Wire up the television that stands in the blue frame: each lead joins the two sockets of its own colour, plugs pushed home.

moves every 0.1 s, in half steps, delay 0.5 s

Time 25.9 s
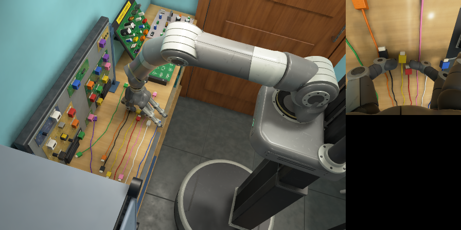C556 R489785441504600498592496461025t500474658i530625657m500523660r470624657e519633396

Rt500501501m500498500
Rt500505501m500495500
hold
Rm500495500
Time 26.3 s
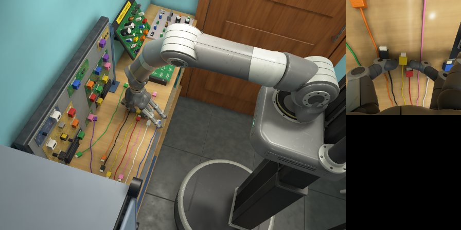C556 R488786441503600499592497461025t500475657i530625657m500523660r470624657e519635397

Rt500504500m500495500
Rt500504500m500495500
Rt500500499m500498499
Rt500503498i500498502m500495497r500497503
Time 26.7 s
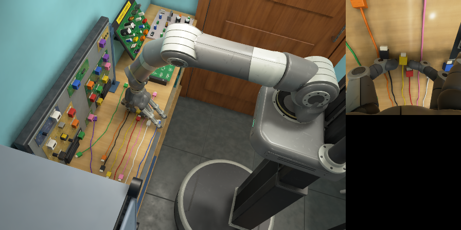C556 R488786441503600499592497461022t500476657i530625657m500521660r470624657e519635397

Rt500505498i500494505m500492496r500494505
Rt500506498i500491508m500492496r500493506
Ri500492507r500492506
R504500499i500492506r500492506
R504494499i500492506r500492506
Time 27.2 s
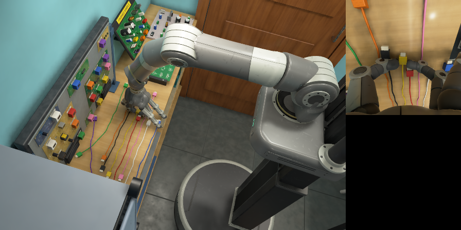C556 R488786441503600499592497461015t500478658i530625657m500516660r470624657e519635397

R503484501i500494505r500492505
R501472502i500497502r500492505
R500466500t500503499m500495498r500492505
R499468498t500502499m500496499r500493504
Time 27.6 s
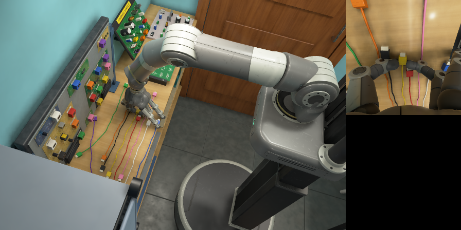C556 R488786441503600499592497461013t500479657i530617664m500515660r470618662e519635397

R500480500i500502498
R500490500i500503498m500496498r500500501
Rr500502499
Ri500500499r500503499
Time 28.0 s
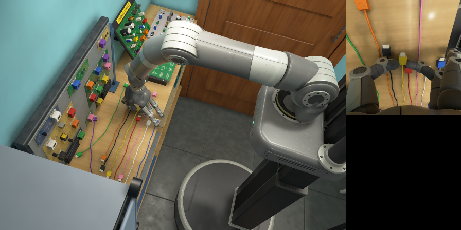C556 R489781441504600499592496461013t500479658i530608670m500515660r470608669e519632396

Ri500501499r500502499
R500492500500496500500
R500480500502490499500i500498501r500501499
R504468499507480502500
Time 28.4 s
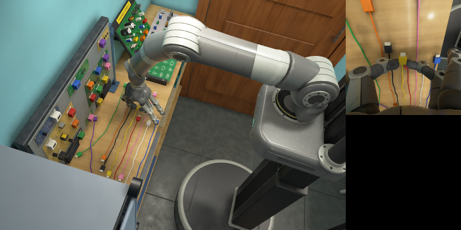C556 R489778441504600499592496461014t500479658i530610669m500516660r470604672e520628395

R506462500511468507500
R510462498514458510500t500503499i500498501m500495498
R512466498517456513500i500497502m500494497r500498501
R509472495518458515500t500504499i500494503r500495503
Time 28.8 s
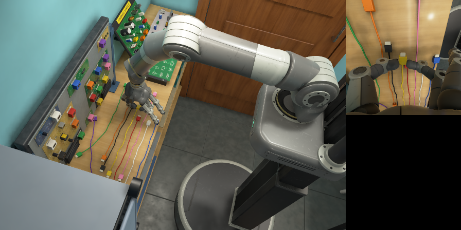C556 R489776441504600499593496463014t500479658i530611667m500516660r470607670e520627395

R504478492518460515500t500505498i500492504m500493496r500492504
R499484492521464516500i500493504m500492496r500492504
R494486489523468515500i500494503r500493503
R489488487525470516500i500495502r500495502e514488533
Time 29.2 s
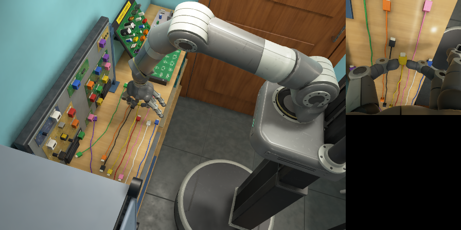C556 R490769441499600507599502485014t500479658i530607670m500516660r470607670e522617394

R484492485530472517500r500497502e502502510
R479496482531476516500i500498501r500498501
R477500483536478517500
R472502482538480518500
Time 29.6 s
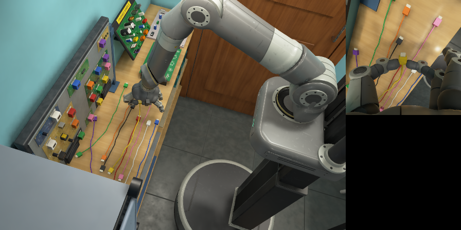C556 R490764439481596521597515521013t500479658i530599674m500516660r470599674e529605404

R470504481541480519500
R468506482542482523500
R466506483543484525500
R462508484544484527500
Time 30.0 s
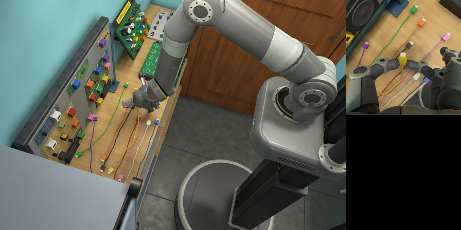C556 R486762436464586536588518544013t500479658i530595676m500515660r470595676e530605406

R460510483544484528500
R456512484545482530500
R452512486547482534500
R452512490543482535500
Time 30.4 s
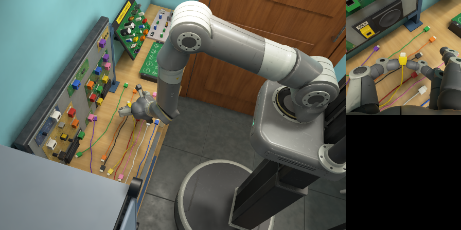C556 R479762432446566553577514562013t500479658i530595676m500515660r470595676e522616393

R450510493536480534500
R456506497526484529500
R464504500516490520500
R477502502508494510500
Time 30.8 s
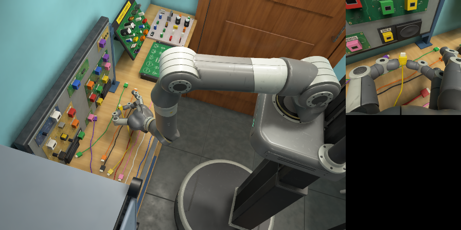C556 R470763429429538560567507574013t500479658i530595676m500515660r470595676e518639377

R491502503t500504498i500499500m500494497
R498500501501498502500t500502499i500502499m500496498r500502499
R500500500i500506497r500506497
Ri500509496r500509496
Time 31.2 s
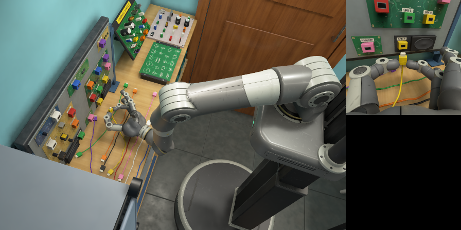C556 R459764427417504555555501583013t500479658i530595676m500515660r470595676e520665370

R499498503i500509496r500509496
R491486503501500502500i500508496m500497499r500508496
R481474507501500504500i500506496r500506497
R474476510503500503500i500504497r500504497
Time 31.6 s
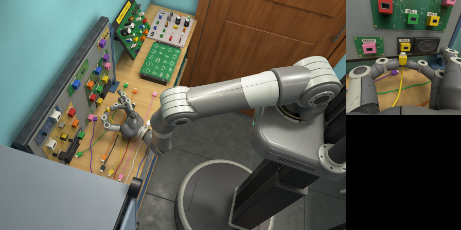C556 R456764427415497553553500585013t500479658i530595676m500516660r470595676e521670371

R473482512i500503498m500496498r500503498
R479490512501500502500
R483496511
R486500509
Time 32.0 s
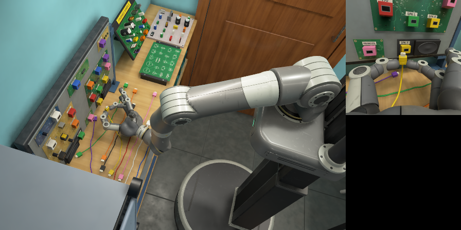C556 R455762427415496553553500585014t500479658i530606671m500516660r470606671e521669371

R486498507
hold
R492498503
R505500496
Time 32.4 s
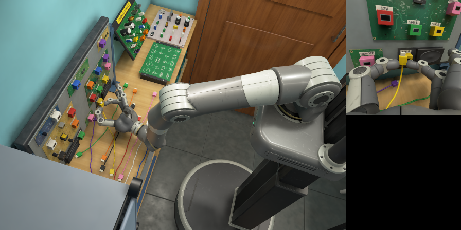C556 R449759430415494553553500585014t500479658i530609668m500516660r470610668e521667372

R517500489r500499500
R516500490i500499501r500499501
R509500495
Ri500501500r500501500
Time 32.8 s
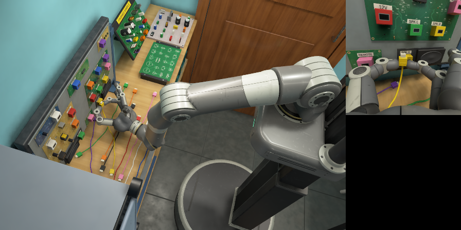C556 R448759431415494553553500585013t500479657i530610668m500516659r470610668e521668373

Ri500501499
R500500500499500498500
R501506504491502486500
R502514506484502474500i500499500
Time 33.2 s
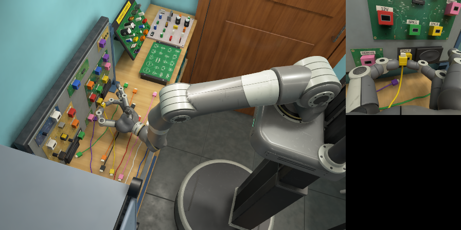C556 R451759429415494553553500585014t500479658i530609669m500516660r470609669e521667372

R505516507479500465500t500503499i500498501
R505518507475500462500i500496502m500495498r500499501
R504518505475502462500t500504499i500494504m500494498r500497502
R507518506477502461500t500504498i500493504m500493497r500496503
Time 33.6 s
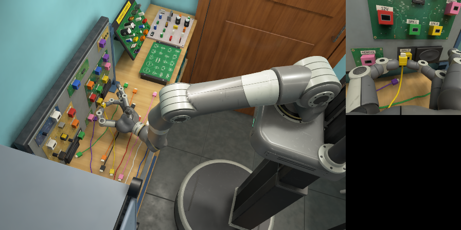C556 R451760429415497553553500585014t500479658i530610668m500516660r470610669e520667371

R506516504478500463500t500505498i500493504
R504516505479500467500i500492504m500492496r500497502
R498512505486500480500r500501499
R491508505i500495502
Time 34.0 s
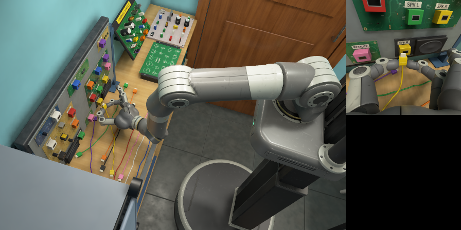C556 R452764431419527552554501584014t500479658i530607669m500516660r470610669e518652374

R482502504m500493498r500500499
R479496506t500503499i500500501m500496499r500497501
R482490504i500505498r500498501
R494490502i500508496r500498501
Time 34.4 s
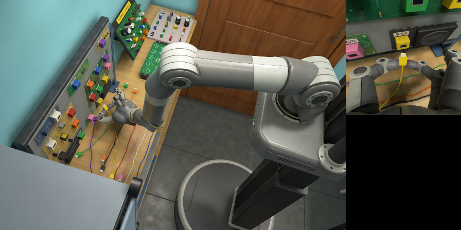C556 R453768431429553546554500584013t500479658i530599674m500516660r470606672e518637380

R504488499i500508496r500500499
R509490497500496500500i500507496r500501499
R511490494
R509488497500496500500
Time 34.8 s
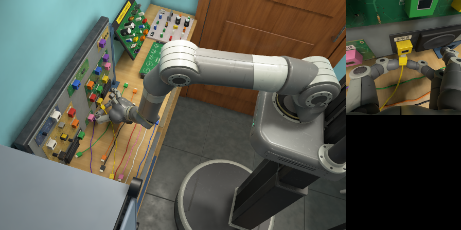C556 R449769433430555545554500584014t500479658i530596676m500516661r470605671e518636381

R508486497500496500500
R506486500500496500500i500501499r500501499
R505488502500496500500
R503488501500496500500e502490499
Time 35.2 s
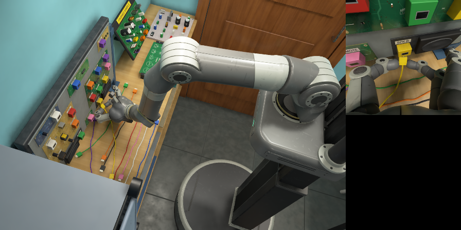C556 R450767432429555544553500585014t500479658i530604672m500516661r470604671e518634382

R499486503500496500500
R499488503501496504500
R499492503507496514500
R499498503513496525500
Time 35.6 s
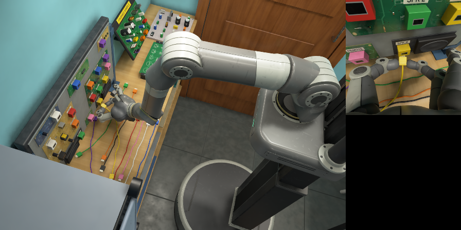C556 R452764431428555542550500586014t500479658i530606670m500516661r470606670e518631382

R498500501515496531500
R499500503516496532500t500503498i500498501m500494497r500499501
R499500503516496532500t500504498i500496503r500496503
R501502502515498531500i500494504m500493496r500494503e501576502
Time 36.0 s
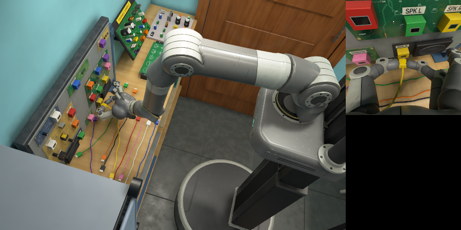C556 R451761432425552541548500588014t500479658i530607670m500516661r470607670e519629383

R506504498509498518500t500504498i500493504m500492496r500492504
R511506496t500504498i500493503r500493504
R510504498501500502500t500503499i500494503m500496499r500495503
Rt500501502i500526483m500500503r500526483
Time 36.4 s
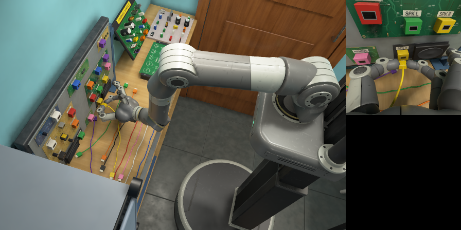C556 R451760432415529543545500589013t500479658i530606670m500516661r470606670e518641383

Rt500503502m500499503
Rt500504502m500498503
Rt500505501m500498501
Rt500505500
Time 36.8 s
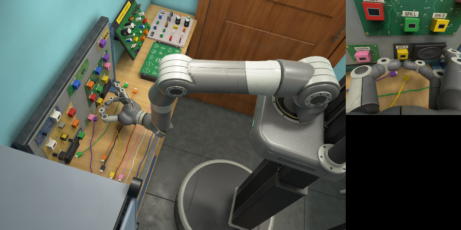C556 R452761432411518543544500590003t500483656i530599674m500509657r470599674e518651384

R506500498t500494499m500510499
R519500493499500496500t500487501m500515499
R533498486496496489500t500488500
R543494478492492479500t500492500
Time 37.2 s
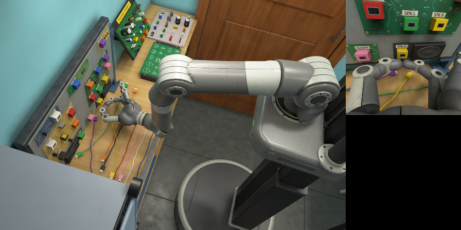C556 R453761432411517543544500590000t500485658i530622659m500508660r470623659e518652384

R552490466489488470500
R555486448487484460500
R559482434491478452500e514388463
R560478420495472451500e523388451
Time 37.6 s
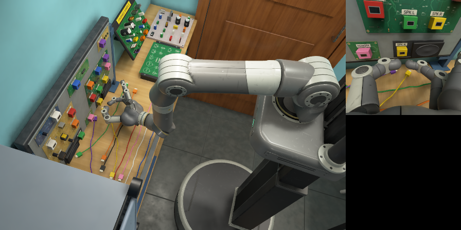C556 R456761431412520543543500590014t500480658i530624657m500517660r470625657e518651384

R559476412497470452500e531392450
R557476407501470455500e538398446
R553476406505468456500e543408444
R546478404508464457500e547414447
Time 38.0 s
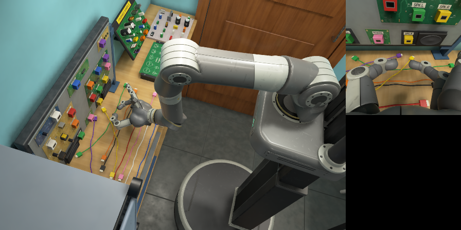C556 R467759421416545531533497594024t500475658i530625657m500523660r470625657e518635381

R540480405508462459500e547424455
R533484409510462458500
R524486415511462460500
R514490421512460464500
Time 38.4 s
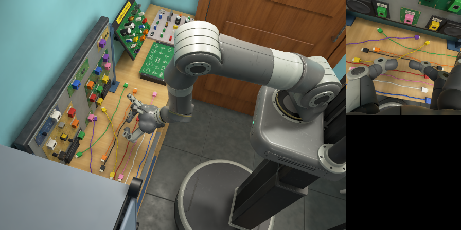C556 R479755404429569515512491599024t500475658i530625657m500523660r470625657e524612369

R504496428511456466500
R494500436510454469500
R481506447509454471500
R468514459507452474500
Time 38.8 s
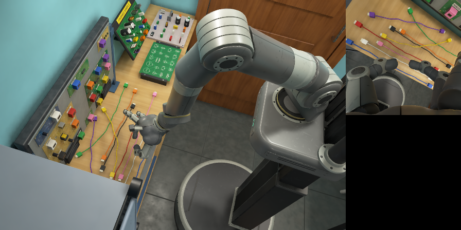C556 R489751380454589503477485596024t500475658i530625657m500523660r470625657e534595359

R457522471505452479500
R448526485503452484500
R443534495502454489500
R441544507502456493500
